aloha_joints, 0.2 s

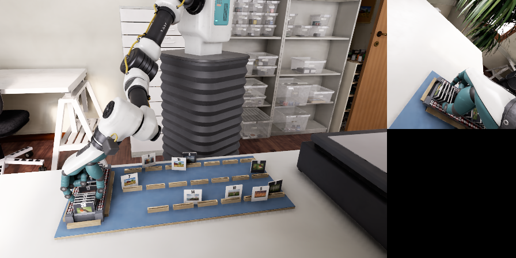R joints 14 43 53 6 -81 102, 302 -700 57, 0 0 -100, -49 -87 0, 29, tips 15 15 125, 15 76 126, 7 43 69, -10 41 61, -22 40 55. Torso joints 388. Base. Camera 857 -844 460, -69 61 -39, 66 75 2
[0.250, 0.757, 0.927, 0.106, -1.421, 1.781, 0.31, 0.015, 0.015, 0.125, 0.015, 0.076, 0.126, 0.007, 0.043, 0.069, -0.010, 0.041, 0.061, -0.022, 0.040, 0.055, 0.388, 0.000, 0.000, 0.000]

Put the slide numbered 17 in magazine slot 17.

[0.211, 0.786, 1.012, 0.143, -1.472, 1.787, 0.38, 0.015, 0.012, 0.125, 0.015, 0.082, 0.126, 0.007, 0.043, 0.071, -0.010, 0.041, 0.062, -0.022, 0.040, 0.057, 0.388, 0.000, 0.000, 0.000]
